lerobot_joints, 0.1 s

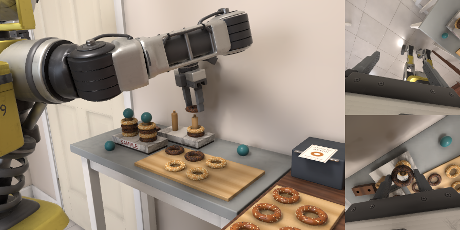R joints 103 43 -105 91 -88 83 -97, 512 -240 967, 11 -9 -99, -60 -80 1, 55. L joints -4 127 31 122 -46 90 -137, 300 269 1140, 0 0 -100, 0 -100 0, 110. Torso joints 400. Base. Camera -439 -580 1233, 88 39 -28, 39 -92 -6
{"right_j1.pos": 103.2, "right_j2.pos": 43.5, "right_j3.pos": -105.2, "right_j4.pos": 90.8, "right_j5.pos": -88.4, "right_j6.pos": 83.2, "right_j7.pos": -97.1, "right_grip.pos": 50, "left_j1.pos": -4.0, "left_j2.pos": 126.5, "left_j3.pos": 31.1, "left_j4.pos": 121.5, "left_j5.pos": -46.2, "left_j6.pos": 89.6, "left_j7.pos": -137.0, "left_grip.pos": 100, "t1.pos": 399.7, "forward.pos": 0.0, "left.pos": 0.0, "turn_left.pos": 0.0}

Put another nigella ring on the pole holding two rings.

{"right_j1.pos": 102.3, "right_j2.pos": 43.5, "right_j3.pos": -105.5, "right_j4.pos": 90.8, "right_j5.pos": -89.1, "right_j6.pos": 82.3, "right_j7.pos": -96.8, "right_grip.pos": 47, "left_j1.pos": -4.0, "left_j2.pos": 126.6, "left_j3.pos": 31.2, "left_j4.pos": 121.5, "left_j5.pos": -46.2, "left_j6.pos": 89.6, "left_j7.pos": -137.0, "left_grip.pos": 100, "t1.pos": 399.6, "forward.pos": 0.0, "left.pos": 0.1, "turn_left.pos": 0.0}
